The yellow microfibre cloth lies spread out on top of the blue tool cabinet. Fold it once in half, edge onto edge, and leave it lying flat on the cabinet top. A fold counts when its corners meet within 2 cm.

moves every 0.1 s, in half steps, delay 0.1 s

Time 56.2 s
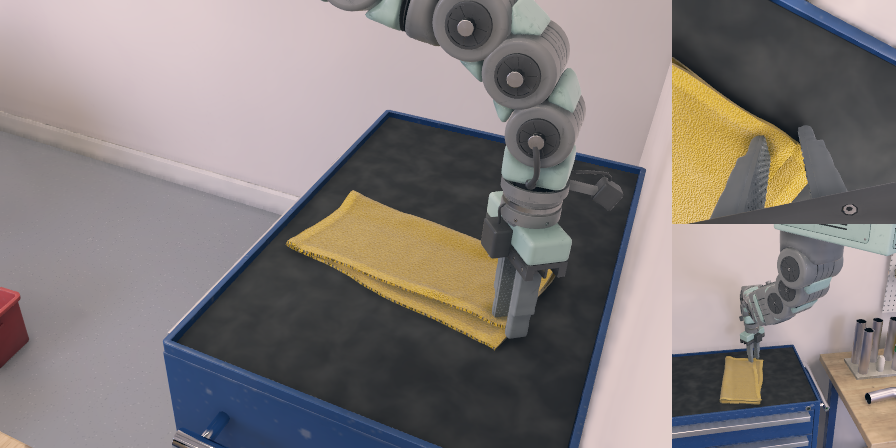C535 R555646406501600495522495403019e508552432

R497502505496502499496
R498500506485502497500
R497500505473500496500
R497498508467498494500
R501496506469500493500
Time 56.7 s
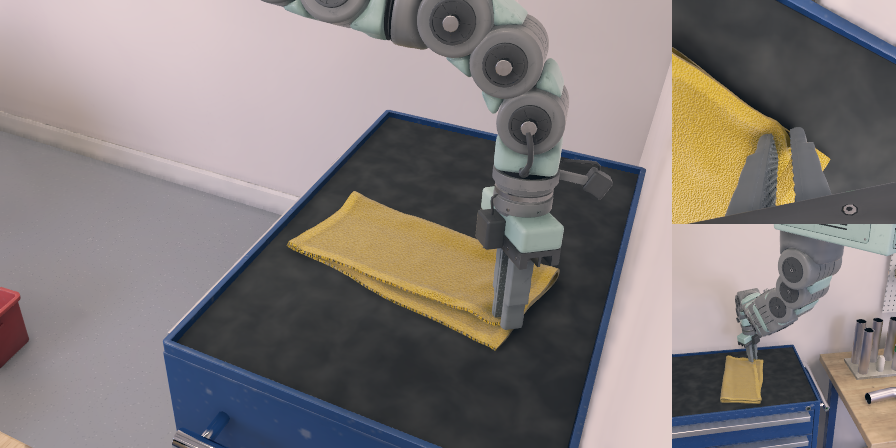C535 R555645407503598482521481404014e500560438

R498500506479500495500
hold
hold
hold
R498502503500500500493
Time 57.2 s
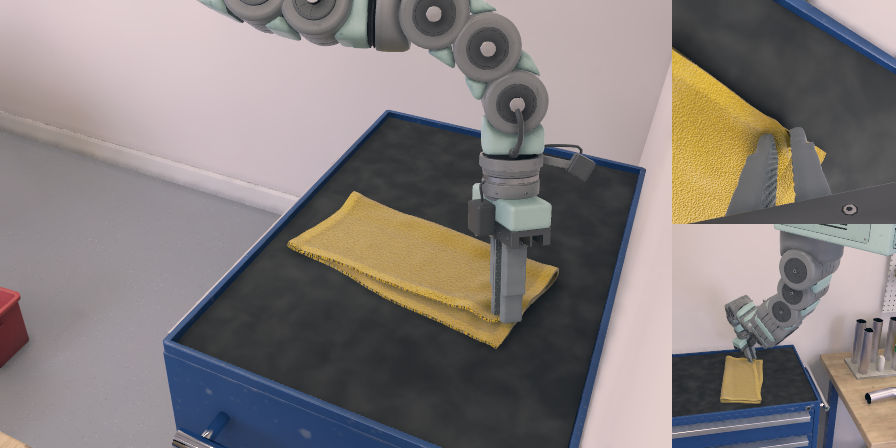C535 R555645407506595470520469407014e497563442

R497502505500500500493
R498502506500500500493
R500500507
hold
R501498503
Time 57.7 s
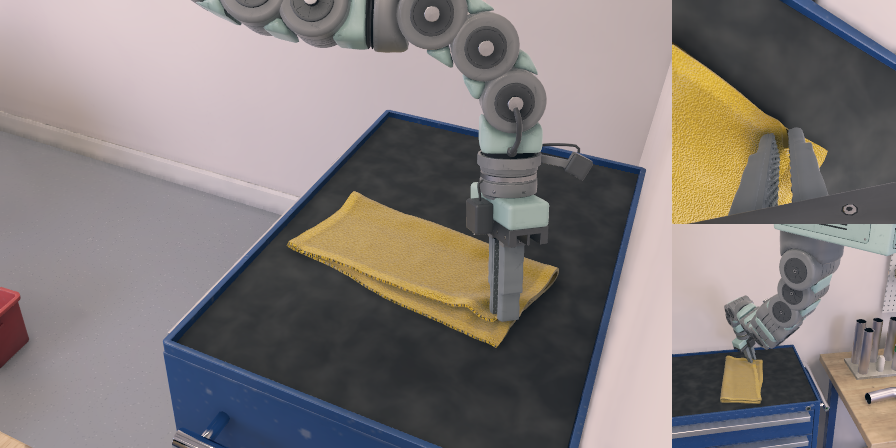C535 R554645409506595470520469407004e497564442

R500486507500500500495
R497472515
R493458524503500499500
R488452531506500502500
R490450535510500502500
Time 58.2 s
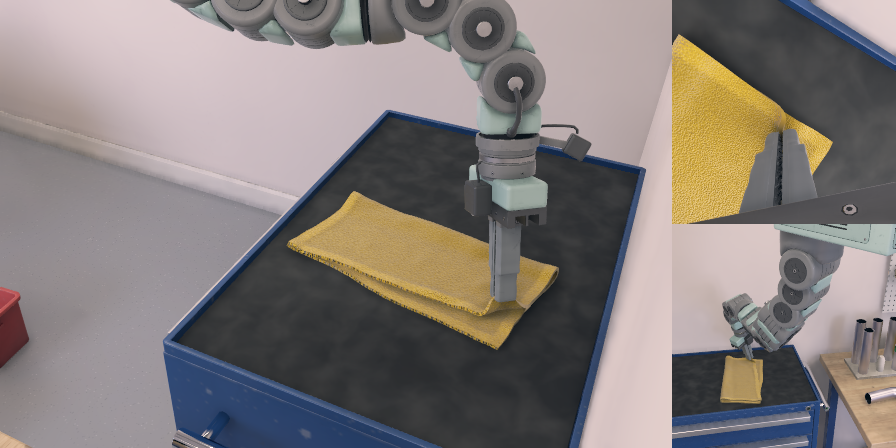C535 R554639412507595470520470407002e494563441

R493446539514500505500
R490444535518500505500
R493446531521500505500e512452472
R494454523520500506500
R497462518515502506500
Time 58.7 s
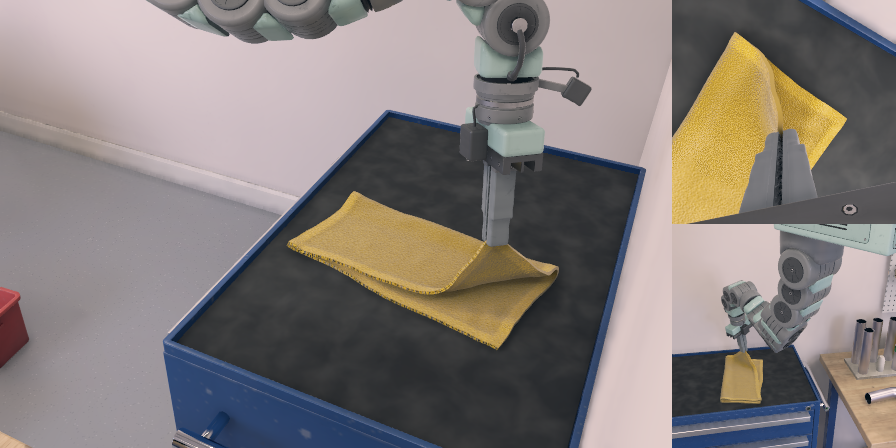C535 R551626421505598483521482404002e493557435

R498480510e507472490
R498494503504500501500
hold
hold
hold
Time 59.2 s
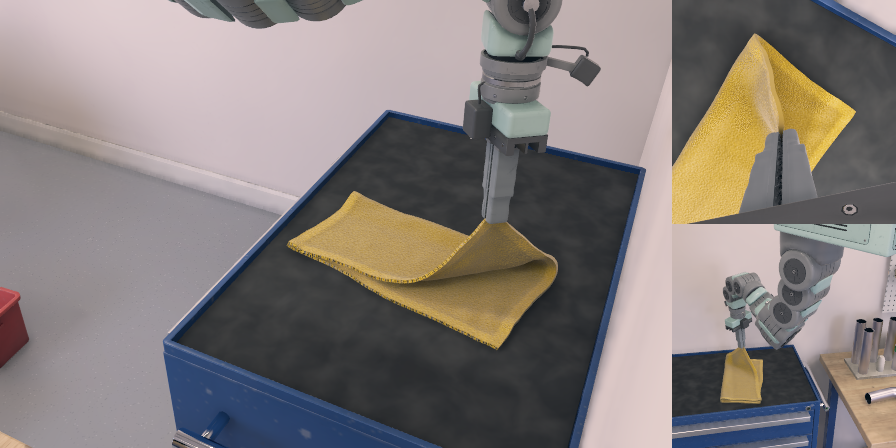C535 R551620424503599490521490403002e494551433

hold
R499510484506500502500
R497518469512502504500e510484485
R496522456515502503500e514480480
R500526454516502501500e518486478
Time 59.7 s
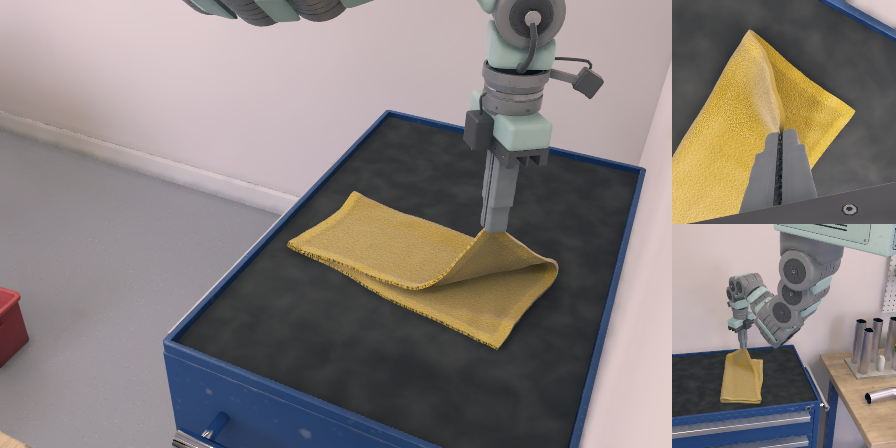C535 R550623420500600494521494402002e495550431

R500532451516502501500
R501536452516502501500
R501538457513502502500
R499542460510500502500
R500542466509500501500e530492460
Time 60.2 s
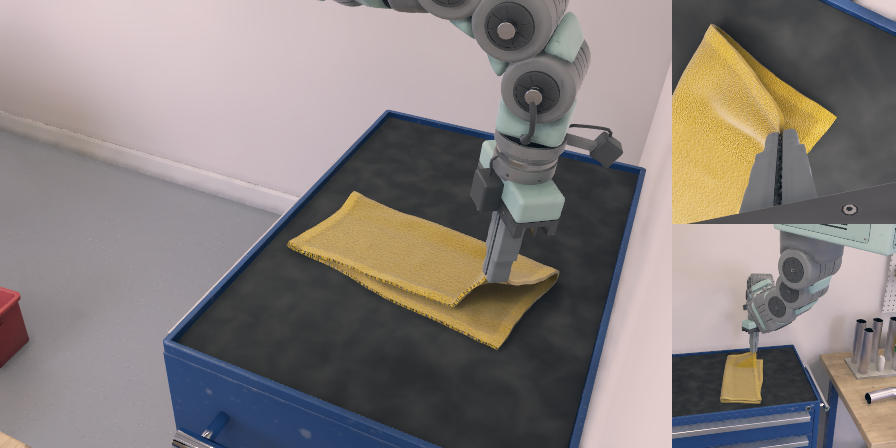C535 R550633407498599510519511402002e506545423

R502540470507500500500e527490453
R499536477507500500500e521486452
R503528485506500499500
R502520490
R502512494503500499500
